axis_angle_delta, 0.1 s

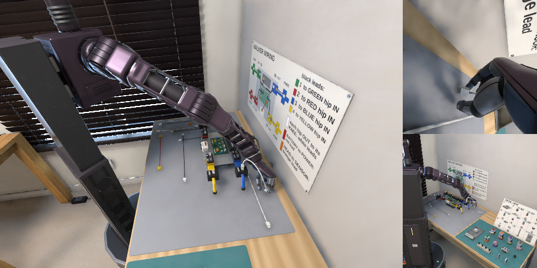R 285 -620 19, -47 -19 -86, 23 -97 9, 13, tips 13 22 105, 13 57 105, 6 37 62, -8 34 55, -18 34 48. Base. Camera -194 -746 646, 59 54 -60, 63 -77 -8

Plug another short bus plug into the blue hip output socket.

position: 0.1 0.0 0.2; gripper: 1.2; thumb: 0.0 0.0 0.0; index: 0.0 0.0 0.0; middle: 0.0 0.0 0.0; ring: 0.0 0.0 0.0; little: 0.1 -0.1 0.2
base: 0.0 0.0 0.0
